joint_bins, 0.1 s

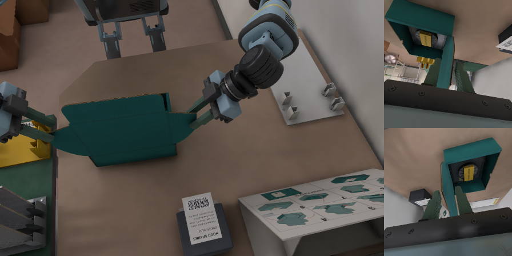R joints 122 40 -73 70 109 -88 -53, 629 -215 232, 6 50 -86, -100 7 -3, 30. L joints 123 31 -87 61 128 -73 -65, 652 124 196, 0 -69 -72, 100 -2 2, 30. Torso joints 357. Base. Camera 1015 36 799, -48 11 -87, 23 97 0

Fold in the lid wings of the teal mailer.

129 129 123 129 130 132 128 70 127 127 128 128 128 129 128 70 129 128 128 128
